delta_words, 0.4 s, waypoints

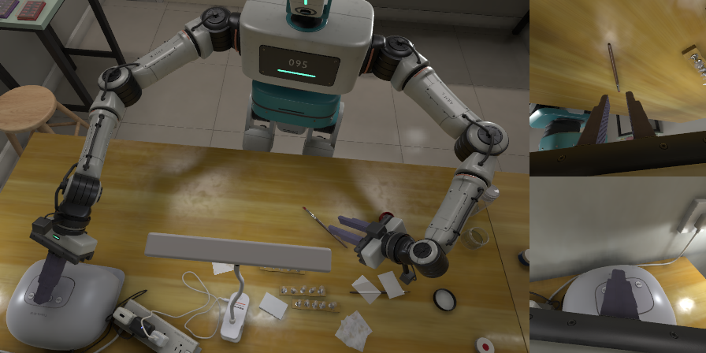R -474 755 114, -38 54 -75, -89 0 45, 0. L 222 813 309, -50 69 53, -73 0 -68, 30. Base. Camera 890, 2 87 49, 100 -3 0

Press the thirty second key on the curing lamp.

R left 1 down 5 away 1 tipaway 0 L right 0 B500500500
